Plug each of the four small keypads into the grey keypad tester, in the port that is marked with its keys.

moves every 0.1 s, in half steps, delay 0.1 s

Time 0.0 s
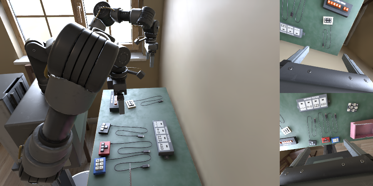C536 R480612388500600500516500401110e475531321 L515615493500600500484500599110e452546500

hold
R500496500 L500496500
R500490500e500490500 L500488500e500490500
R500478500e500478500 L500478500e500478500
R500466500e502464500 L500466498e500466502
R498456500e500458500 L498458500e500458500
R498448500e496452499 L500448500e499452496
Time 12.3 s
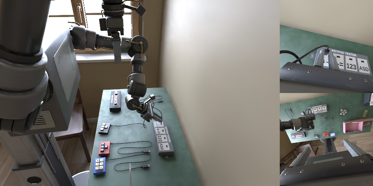C536 R480558388500600500516500401110e475477321 L531677431575566505507500400015e496584476

hold
hold
L500504500
L502506500e497506506
L502510498e496510509
L502510500e495510505
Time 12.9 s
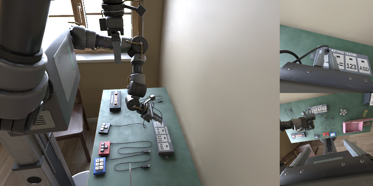C536 R480558388500600500516500401110e475477321 L531678431575566505507500400015e496584476

L500510500e498506498
L500510500e499504494
L500510500
L500514500
L500518500
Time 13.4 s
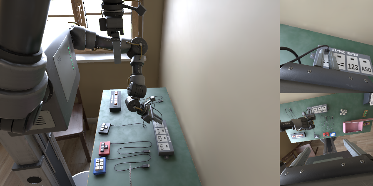C536 R480558388500600500516500401110e475477321 L532680431575566505507500400015e496586476

L500522500e497512495
L500522500e493516505
L500524500e493516507
Le495512503
hold
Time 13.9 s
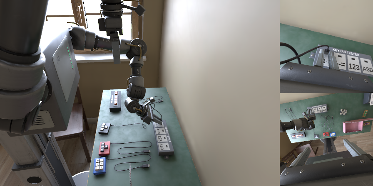C536 R479558388500600500516500401110e475477322 L531681431577564506508500400015e495588477

hold
hold
hold
L500522500
L500528500
L500532500
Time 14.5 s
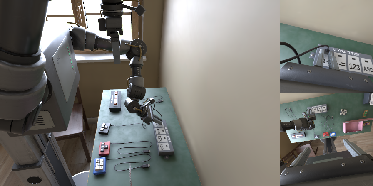C536 R479558388500600500516500401110e475478321 L531682431577564506508500400015e495588477

L500536500e497514495
Le494516501
L500532500
L500520500e491510513
L500508500e490508520
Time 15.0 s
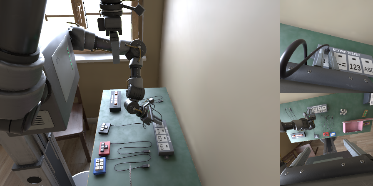C536 R479558388500600500516500401110e475477321 L532682431578562506508500400015e494589476

L500500500e492504521
L500494500e495500515
Le498496508
hold
L498494500500500498500
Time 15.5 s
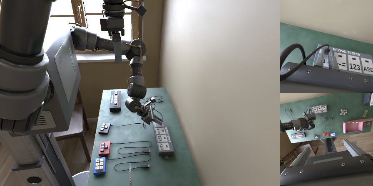C536 R480558388500600500516500401110e475478321 L532682431575566505507500400015e493590480

hold
hold
L498494500500500498513
hold
hold
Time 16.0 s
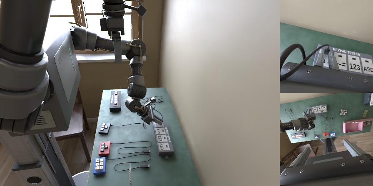C536 R480558388500600500516500401110e475477321 L532682431575566505507500400016e493590480

hold
L496498499
L488492498
L476478497
L462462497
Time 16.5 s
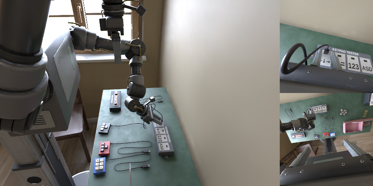C536 R480558388500600500516500401110e475477321 L531680431575566505507500400028e493590481

L456452496
L461448492498498500500
L465446489494496499500
L471448482484486499500e374644539
L474452475472474499500e373642506
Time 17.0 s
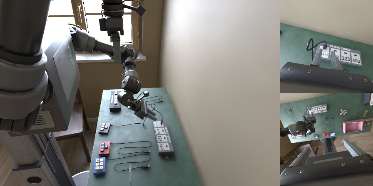C536 R480558388500600500516500401110e475477321 L522669429575566505508498400028e479606494

L479466463453456499500e407608474
L484478446437442500500e454566452
L487490430423428499500e487542442
L486496424416420500500e504528438
L481500419413414499500e513522433
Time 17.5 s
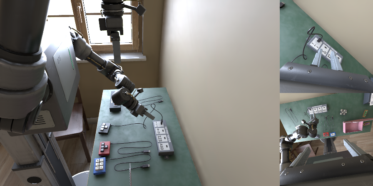C536 R480558388500600500516500401110e475477321 L517662419572569505545459420028e458631488

L477500418412412501500e517514432
L473500419413412499500e519510432
R498500500 L472498421414412500500e519506434
L471500427416410500500
L474502436416410502500
